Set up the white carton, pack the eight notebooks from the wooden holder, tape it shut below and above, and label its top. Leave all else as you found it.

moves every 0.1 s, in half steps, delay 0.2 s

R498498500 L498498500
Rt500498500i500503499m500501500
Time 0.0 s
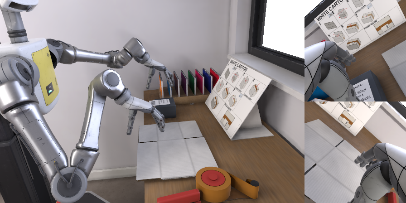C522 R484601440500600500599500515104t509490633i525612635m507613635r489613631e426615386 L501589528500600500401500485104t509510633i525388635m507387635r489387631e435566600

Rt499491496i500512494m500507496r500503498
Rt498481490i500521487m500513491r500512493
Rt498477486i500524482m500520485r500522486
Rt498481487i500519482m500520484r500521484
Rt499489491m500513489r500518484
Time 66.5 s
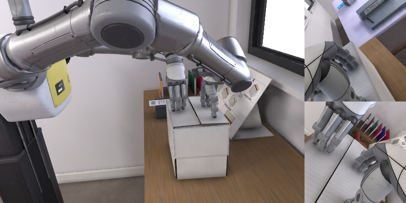C522 R543578428500600501496499600072t512507634i527595635m506595635r488595631e488495350 L512580448500600500496500600067t512491634i525407636m506408635r489407632e480545553

R517416509500502498500 L447442519500498500500t501496500i500504500m500503500
R501436510512518499500i499500500 L465458546500488502500t501485498i499508499m500504499
R485458511526532498500i499499500 L482476571502478502500t500500499i500501500m500501500
R471476514534542498500 L493490589502474502500t500499500i500502500m500501500
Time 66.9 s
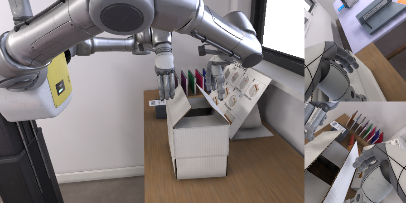C522 R547562430500600504501496600075t511506633i525597635m506597635r488596631e486489351 L503569453500600500493500600053t513483634i525414636m507414635r489412632e478539559

R463484516538546498500 L500498596502474502500t499505501i500498500m500499501
R457490519540548498500 L506504598500474502500
R455492521540548496500 L510508598502472502500i500499500
R457494523540548496500 L516512595502470502500
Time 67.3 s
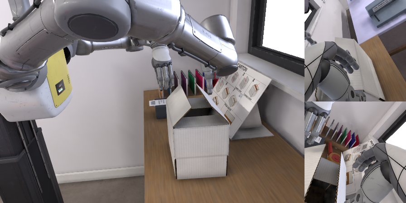C522 R541558434507596528532471590074t511506633i525596635m506597635r488596631e477492335 L503568472499600500474500597055t513484634i525414635m507413636r489412632e465537576

R461496522540548498500 L520520591502466502500
R465500524532548500500 L525528587502458504500
R468502530518546505500 L529534582502450504500
R475502542499546516500 L535540580502446502500
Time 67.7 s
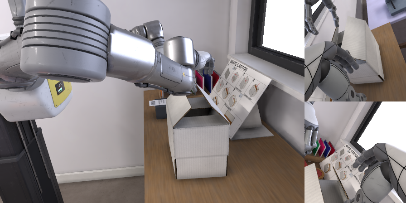C522 R534557440522586546559450564074t511506633i525596635m506597635r488596631e471506324 L507572492497600500450498587055t513485634i525413635m507413636r489412632e451536588

R481504547482544525500 L539546580504446502500
R487508549470544530500 L541548580504446502500
R491512547464544530500 L541550578504444502500
R493514545464544530500 L543550575502446500500
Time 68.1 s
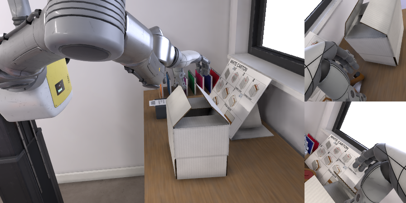C522 R530558450519594529586470542074t511506633i525596635m506597635r488596631e480491339 L517583510494600500418495557055t513485634i525413635m507413636r489412632e443540592

R495516542466542530500 L543550573502448500500
R494520536470538526500 L541550572504450500500
R496526528475530520500 L541548572504450502500e500526494
R497538516485518511500 L540548568504450502500
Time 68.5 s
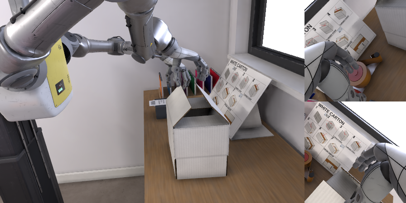C522 R529562457505600507597494522074t511506633i525596635m506597635r488596631e485473368 L525592525493600499404493527055t513485634i525413635m507413636r489412632e439546593

R498548506 L540546564504450500500
R498554498e523534521 L535542554504452500500
R498556496 L529542546504454500500
R498558498 L523558541502462500500
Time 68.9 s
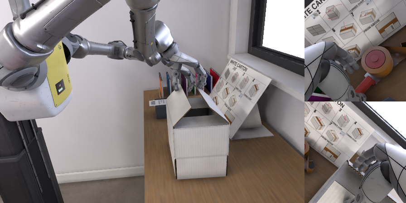C522 R529572459500600500599500514075t511506633i525597635m506597635r488596631e489475378 L533602539492600498401492491055t513485634i525413635m507413636r489412632e440551591

R496558498m500499500 L520570533502472500500
R498540498t500500501 L513550517502486500500
R498522496m500501501 L504520504502496500500
hold
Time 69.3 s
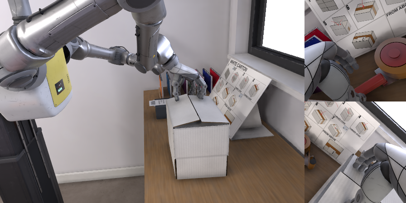C522 R529581459501600500599499514073t511506634i525595635m506595635r488596631e493482379 L537614546491600497405491470055t513485634i525413635m507413636r489412632e441559588

hold
Rm500502501
hold
Rt500498500 L502498496
Ri501501500 L504496494
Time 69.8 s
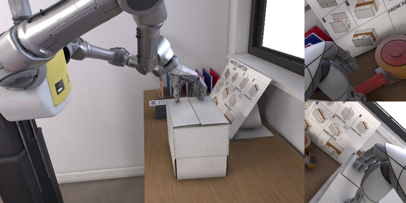C522 R528581459501600500599499514073t511507634i525596635m506595635r488596631e493482379 L537614546492600497405491470055t513485634i525413635m507413636r489412632e441559588

Rm501503502
hold
hold
Ri499500500
